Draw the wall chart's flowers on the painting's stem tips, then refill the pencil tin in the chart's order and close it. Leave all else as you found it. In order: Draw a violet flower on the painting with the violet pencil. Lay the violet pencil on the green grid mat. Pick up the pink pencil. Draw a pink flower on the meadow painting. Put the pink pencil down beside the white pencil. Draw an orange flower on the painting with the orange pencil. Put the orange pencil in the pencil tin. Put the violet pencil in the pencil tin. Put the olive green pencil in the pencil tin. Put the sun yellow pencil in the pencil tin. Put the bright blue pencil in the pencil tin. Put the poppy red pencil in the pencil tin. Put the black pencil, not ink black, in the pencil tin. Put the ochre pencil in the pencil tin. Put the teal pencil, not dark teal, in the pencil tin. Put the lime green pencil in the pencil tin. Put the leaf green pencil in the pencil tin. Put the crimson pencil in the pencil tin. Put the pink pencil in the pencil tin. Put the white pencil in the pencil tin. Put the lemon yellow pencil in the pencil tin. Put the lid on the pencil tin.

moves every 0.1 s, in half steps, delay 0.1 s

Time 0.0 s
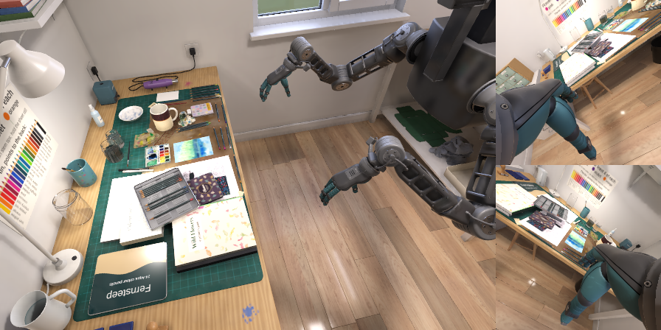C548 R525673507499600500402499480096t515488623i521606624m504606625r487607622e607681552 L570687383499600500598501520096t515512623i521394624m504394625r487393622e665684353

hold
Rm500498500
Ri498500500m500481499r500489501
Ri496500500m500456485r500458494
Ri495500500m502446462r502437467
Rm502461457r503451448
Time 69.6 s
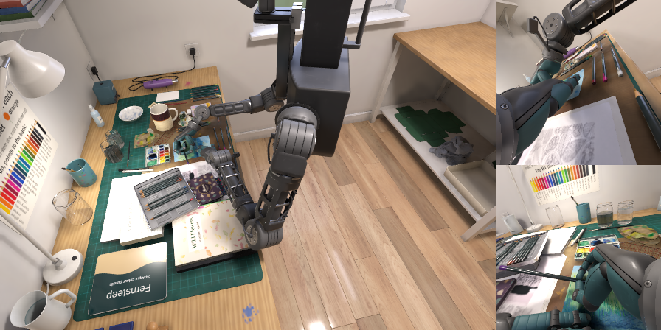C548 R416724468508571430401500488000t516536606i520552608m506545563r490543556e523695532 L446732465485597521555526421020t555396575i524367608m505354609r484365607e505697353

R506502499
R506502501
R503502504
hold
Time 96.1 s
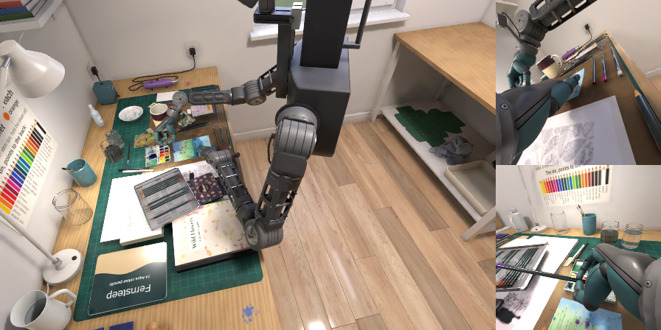C548 R399710469520580443405500467000t516536606i520552608m506545563r490543556e500681528 L446732465485596522555526421021t555396575i524366608m505354609r484365607e505697353

R513516466520468509500
R513518466520468509500
R515518465520468509500
R515520467518468511500
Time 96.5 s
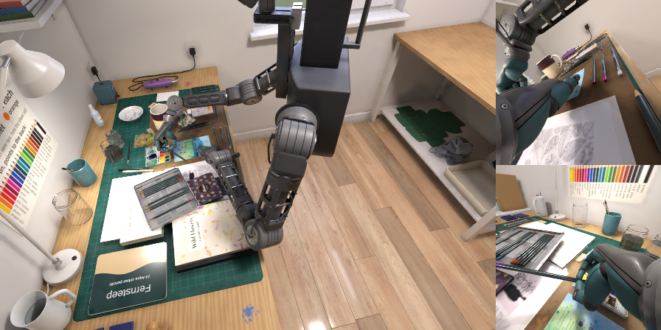C548 R402714463525588461416500446000t516536606i520552608m506545563r490543556e495678524 L446732465485596522555526421021t555396575i524366608m505354609r484365607e505697353

R515522465516468514500
R515522467516468514500
R515524467516470514500
R514526472512472514500
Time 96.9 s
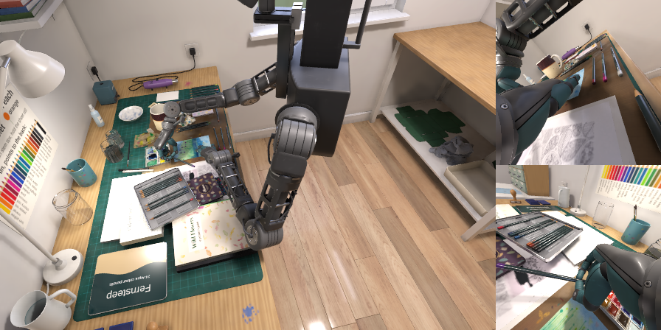C548 R404719457523595478430500428000t516536606i520552608m506545563r490543556e492676520 L446732465485596522555526421021t555396575i524366608m505354609r485365607e505697353

R512528474510476511500
R508530485505486507500
R505528493503494504500
R506520499
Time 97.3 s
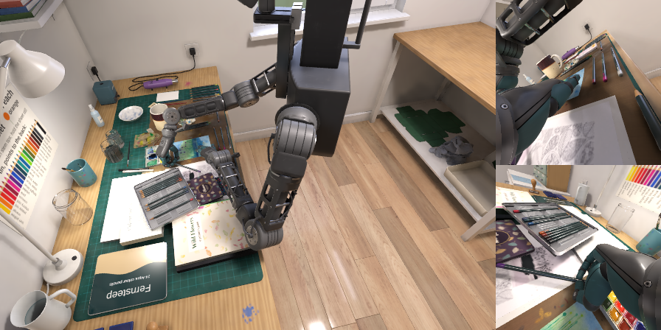C548 R406725454519597485439500421000t516536606i520552608m506545563r490543556e492676517 L446732465485596522555526421021t555396575i524366608m505354609r485365607e505697353

hold
hold
hold
Rt504515492i503486491
Rt504513493i502488492
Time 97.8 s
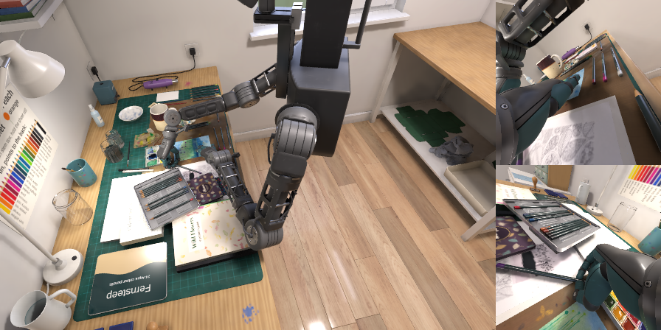C548 R406725454519597485439500420000t516536606i519552608m506545563r490543556e492677517 L446732465485596522555526421021t555396575i524366608m505354609r484365607e505697353

R502502500t504511494i502490493
R502506500500500498500t503510495i502490494
R502508498i502491495
R502508498t502509496
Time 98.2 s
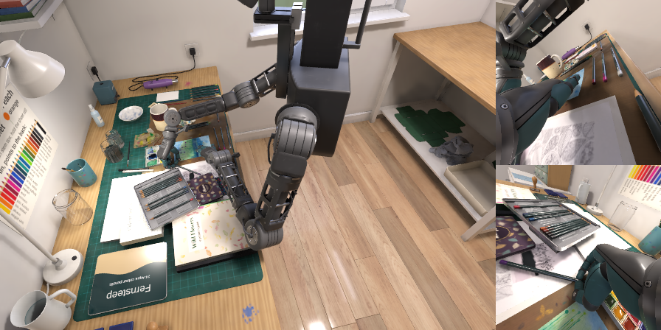C548 R406726454520597485439500421000t516536607i519552608m506545563r490543556e492676516 L446732465485596522555526421021t555396575i524366608m505354609r484365607e505697353

R502508500i502492495
R502502500t502508496
hold
hold
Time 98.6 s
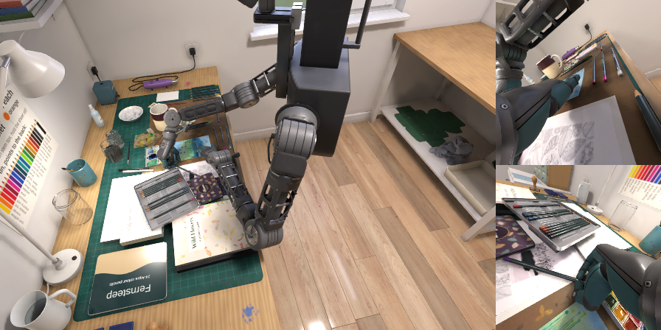C548 R406726454520597485439500421000t517535607i519552608m506545563r490543556e492676516 L446732465485596522555526421021t555396575i524366608m505354609r484365607e505697353

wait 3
R504500499
hold
Rt501508497i501493495
hold
hold
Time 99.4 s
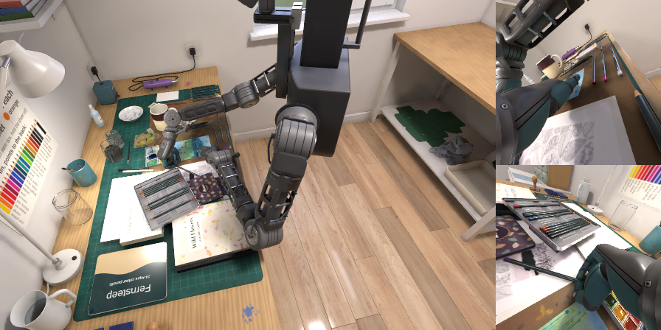C548 R406726454520597485439500421000t516535607i519552608m506545563r490543556e492676516 L446732465485596522555526421021t555396575i524366608m505354609r484365607e505697353

Rt501504499i501496498
Rt501500500i500499500
Rt500498500i500502500
Rt500496500i499504500
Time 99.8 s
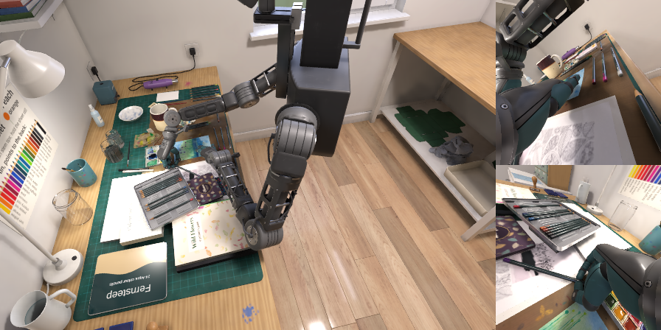C548 R406726454520597485439500421000t517534607i519553609m506545563r490543556e492676516 L446732465485596522555526421021t555396575i524366608m505354609r484365607e505697353

Rt500493500i499510499m500500502r500499502
Rt501495500m500498506r500499505
Rt501501499i500505499m500500506r500499505
Rm500500506r500499505
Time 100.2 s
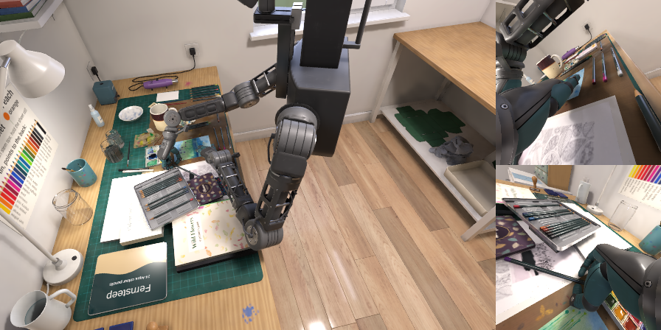C548 R406726454520597485439500421009t517529607i518563608m506544568r490542560e492676516 L446732465485596522555526421021t555396575i524366608m505354609r484365607e505697353

Ri500499500m500500505r500499505
Rm500499504r500498504
Rm500500502
Rm500500502
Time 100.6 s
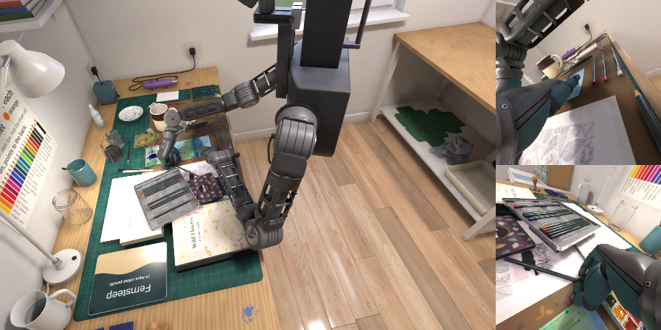C548 R406726454520597485439500421006t517532606i518562608m506544573r490540566e492676516 L446732465485596522555526421021t555396575i524366608m505354609r484365607e505697353

hold
R502492502500502500500t499488502i498512500
R505478503t497482507i497523510
R517468518501508504500t497482512i498523514
R536464539503518508500t497484512
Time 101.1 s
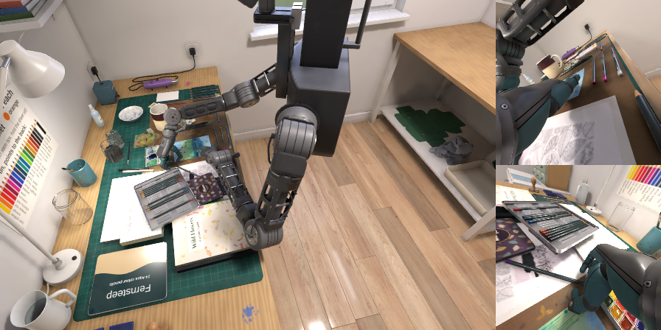C548 R407721456517597484436499423037t515513616i515586620m506544574r490540566e493677520 L446732465485596522555526421021t555396575i525366608m505354609r485365607e505697353

R556468560504526510500t498491507i500505504 L507522495
R567468568504530512500t500497502
R572470572504532512500t499500500
R570472574506534511500t501499500
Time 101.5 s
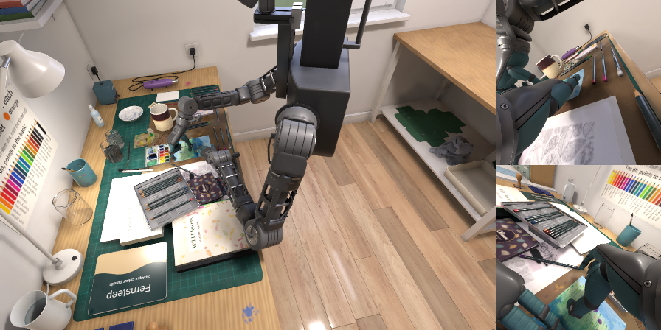C548 R421715471505599485420495440044t513507621i515588622m506544574r490540566e510685538 L446732465485596522555526421021t555396575i524366608m504354609r484365607e505697353

R570474574508534511500
R570476572508532511500 L505524493
R568480572508532511500
R568484572510532511500
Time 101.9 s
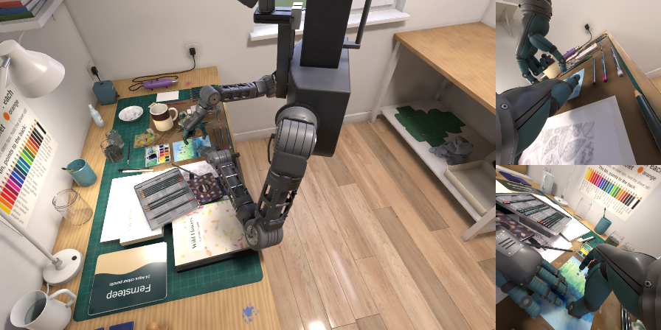C548 R433710485495599490410491458045t514506621i515588622m506544574r490540566e529686552 L446732465485596522555527421021t555396575i524366608m505354609r485365607e505697353

R563494565509530509500
R551512553507524505500
R534524535505516503500
R517528516
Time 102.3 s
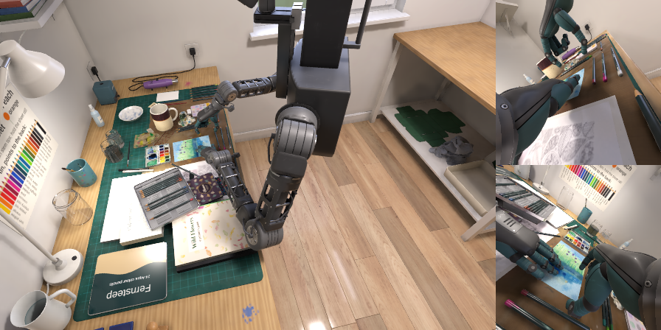C548 R443711497488599496404487475045t515506621i515588622m506544574r490540566e544685559 L446732465485596522555527421021t555396575i524367608m505354609r485365607e505697353

R504524501
hold
R502504498
hold
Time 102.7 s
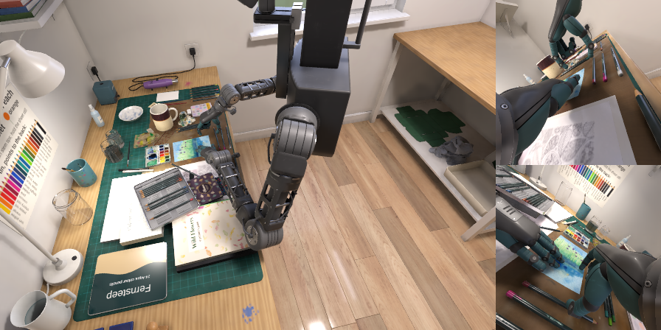C548 R443714498488599497404487475045t515506621i515588622m506544574r490540566e546685558 L446732465485596522555527421021t555396575i524366608m505354609r485365607e505697353

hold
R502512500
R502524498502498500500
R504528497
R502524500
R502520500
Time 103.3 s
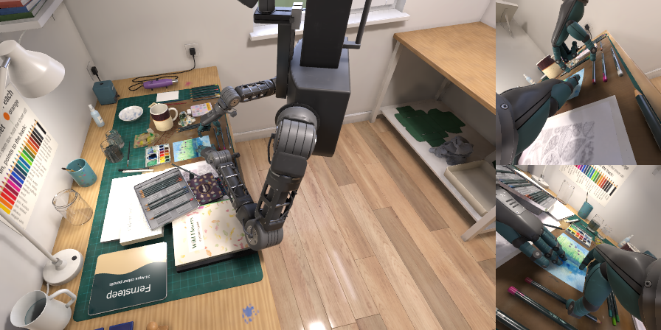C548 R443719497488599498404488474045t515506621i515588622m506544574r490540566e547686558 L446732465485596522555527421021t555396575i524366608m505354609r485365607e505697353

R502516498
R502512498
R502508500
R502508500
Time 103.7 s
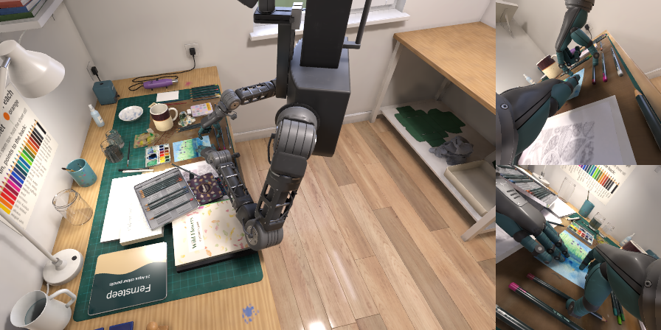C548 R443722497488599497404488474045t515506621i515588622m506544574r490540566e547687557 L446732465485596522555527421021t555396575i524366608m505354609r485365607e505697353

R502508500
R496508499
R489508496t499500501
R485508494
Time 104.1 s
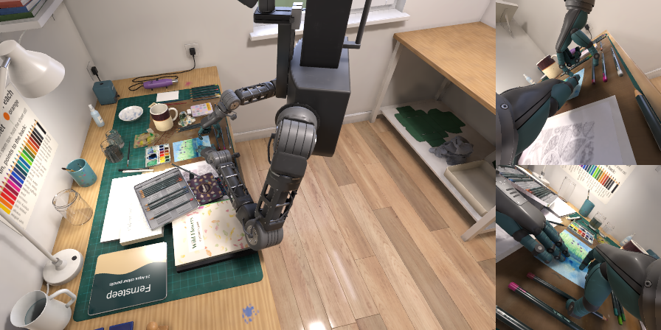C548 R442722497489599498404488474046t515505621i515588622m506544574r490540566e546687556 L446732465485596522555527421021t555396575i524366608m505354609r484365607e505697353

R483508495t499501500
R483510495
R485510494
R493506497t500502499
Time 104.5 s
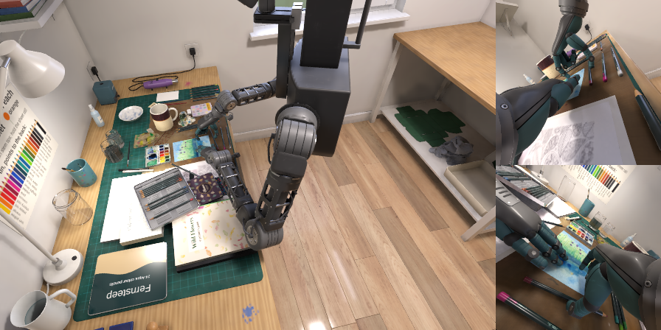C548 R438722496489599498404489474047t513505621i515588622m506544574r490540566e542688554 L446732465484596522555527421021t555396575i524366608m505354609r485365607e505697353

R500500500t500503499
R506490501t500503499
R506480501t501502500
R506484501500500500500t501499501
